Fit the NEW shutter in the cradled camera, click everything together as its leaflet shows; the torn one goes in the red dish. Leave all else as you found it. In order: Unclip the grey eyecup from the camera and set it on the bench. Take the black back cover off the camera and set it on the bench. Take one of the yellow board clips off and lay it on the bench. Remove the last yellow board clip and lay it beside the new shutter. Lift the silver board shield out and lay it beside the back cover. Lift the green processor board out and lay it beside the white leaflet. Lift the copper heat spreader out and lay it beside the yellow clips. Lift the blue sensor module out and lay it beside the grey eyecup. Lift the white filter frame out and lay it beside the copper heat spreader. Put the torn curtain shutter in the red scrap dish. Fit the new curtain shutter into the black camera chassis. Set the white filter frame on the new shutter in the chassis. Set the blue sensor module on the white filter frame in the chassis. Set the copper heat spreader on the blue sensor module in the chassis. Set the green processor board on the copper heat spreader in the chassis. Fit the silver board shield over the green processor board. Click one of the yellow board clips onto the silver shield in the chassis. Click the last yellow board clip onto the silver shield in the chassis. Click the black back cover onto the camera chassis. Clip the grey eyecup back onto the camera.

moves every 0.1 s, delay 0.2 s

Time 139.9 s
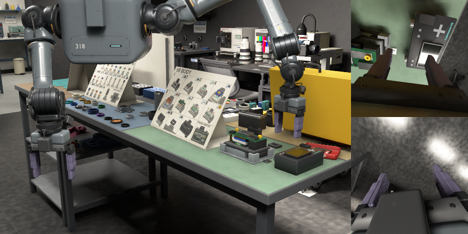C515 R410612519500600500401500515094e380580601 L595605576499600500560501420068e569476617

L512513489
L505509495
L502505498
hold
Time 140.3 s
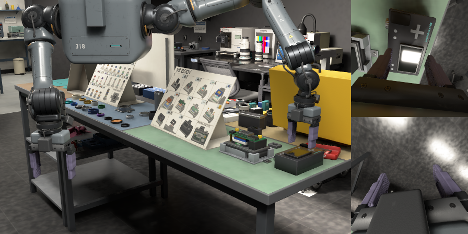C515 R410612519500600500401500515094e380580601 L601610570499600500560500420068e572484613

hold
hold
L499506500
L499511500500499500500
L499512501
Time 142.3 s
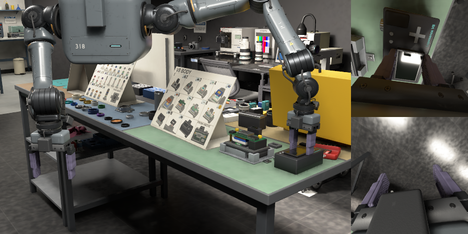C515 R410612519500600500401500515094e380580601 L601613570501600500561500421053e572487613

L488456508500513501500
L481458514500520500500
L475466518500526500500
L472473519500529501500
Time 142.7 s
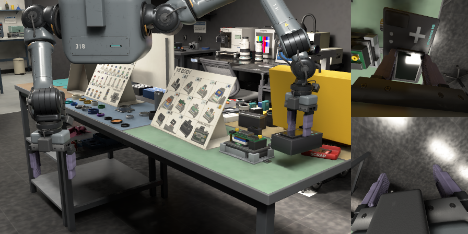C515 R410612519500600500401500515094e380580601 L596595573501600500545499411053e566469617

L471480521501530501500
L471485521501531500500
L470490521500531500500
L470493520500530501500
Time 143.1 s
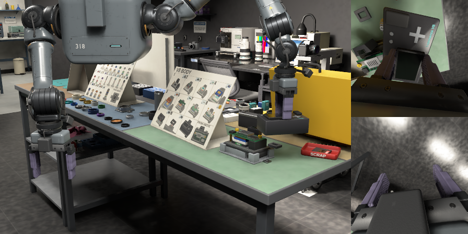C515 R410612519500600500401500515094e380580601 L584586582500600500501500400053e558455622

L471496520500530501500
L471498520500530500500
L471501521501530500500
L472505520501530500500
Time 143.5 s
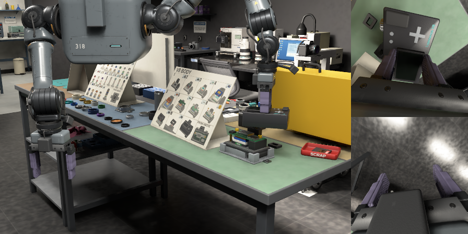C515 R410612519500600500401500515094e380580601 L571584592500600499456499410053e551448624

L474510517500527501500
L479514515500522501500
L487514509500513500500
L494512504500506500500
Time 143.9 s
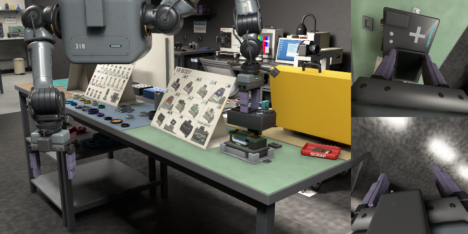C515 R410612519500600500401500515094e380580601 L560588600499600500424500435053e551447624

L499508501500502500500
L501505500
hold
L500500500
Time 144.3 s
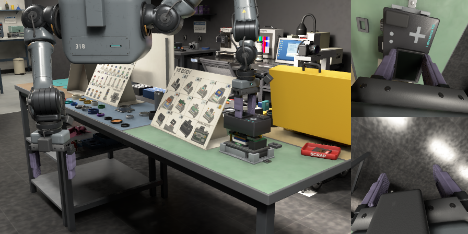C515 R410612519500600500401500515094e380580601 L558592601500600500420500439053e554450623

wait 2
L500505500
L500512500
L500517500
L500518500
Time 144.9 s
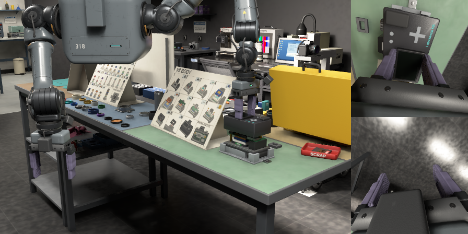C515 R410612519500600500401500515094e380580601 L558594601500600500420500439053e556452622

L500518500
L500517500
L500513500
L500509500
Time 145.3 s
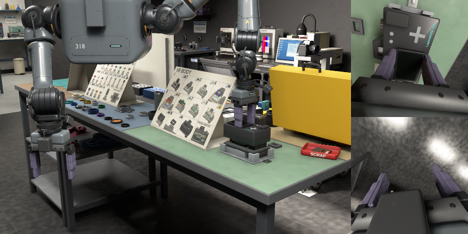C515 R410612519500600500401500515094e380580601 L558602601499600500421500439053e561460619

L500507500
L500506500
L500507500
L500509500
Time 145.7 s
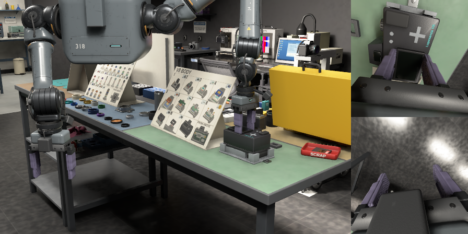C515 R410612519500600500401500515094e380580601 L558606601500600500421500439053e563463618

hold
hold
L500506500
L500503500
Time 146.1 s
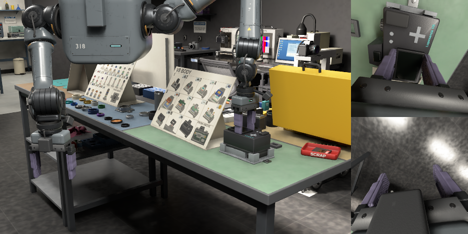C515 R410612519500600500401500515094e380580601 L558606601500600500421500439053e563463618

L500500500
L500498500
L500497500
hold
